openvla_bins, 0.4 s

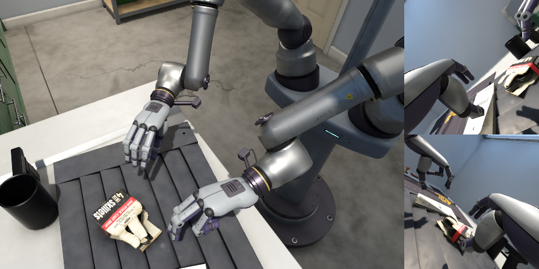R -140 62 736, -22 96 18, -23 13 -96, 68, tips 16 10 137, 26 94 138, 6 94 138, -16 93 134. L -21 197 600, -48 80 35, 73 16 66, 74, tips 17 -7 137, 27 -97 138, 5 -97 138, -11 -30 88. Camera 745, 1 -64 -77

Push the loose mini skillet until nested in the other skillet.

140 111 127 128 128 128 255 128 117 128 128 137 129 128 139 128 127 141 128 138 119 121 128 128 128 255 128 137 127 128 118 127 128 118 127 128 128 128
